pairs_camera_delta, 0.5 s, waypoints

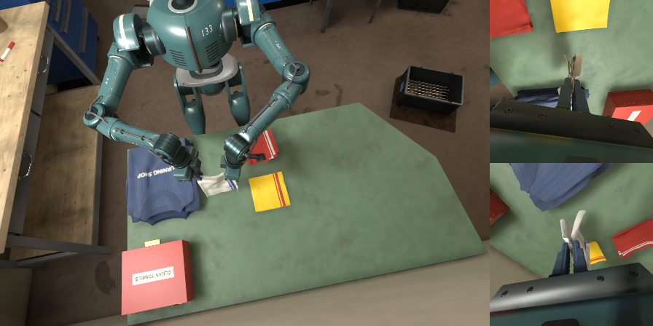R -166 47 903, 28 46 84, 14 -89 44, 8. L -45 42 910, -11 42 90, -13 89 -44, 4. Base. Camera 1843, -8 -38 -92

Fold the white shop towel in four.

R: position x=+15 y=+63 z=-1 rotation rx=-6.5 ry=-6.0 rz=-12.5 grip=-2 | L: position x=+18 y=+44 z=+5 rotation rx=-6.7 ry=-6.1 rz=-12.8 grip=+1 | base forward=+0 left=+0 turn_left=+0.0
